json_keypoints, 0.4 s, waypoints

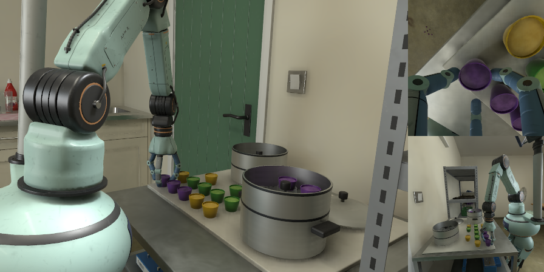R 310 262 42, 0 0 -100, 35 -94 0, 55, tips 0 -35 147, 27 16 148, -36 21 147. Base. Camera -121 -662 394, 53 83 -19, 85 -53 3
{"arm": {"points": [309.9, 261.8, 162.4, 296.4, 296.8, 42.4, 323.0, 226.4, 42.5], "thumb": [0.0, -34.5, 146.7], "index": [26.9, 16.0, 148.0], "middle": [-35.5, 20.5, 146.8]}, "base": [0.0, 0.0, 0.000]}

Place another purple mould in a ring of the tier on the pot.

{"arm": {"points": [309.9, 261.8, 163.4, 299.2, 289.3, 43.4, 320.1, 233.9, 43.4], "thumb": [0.0, -31.2, 146.9], "index": [22.5, 12.3, 147.0], "middle": [-35.3, 20.3, 146.7]}, "base": [-0.1, 0.1, 0.000]}
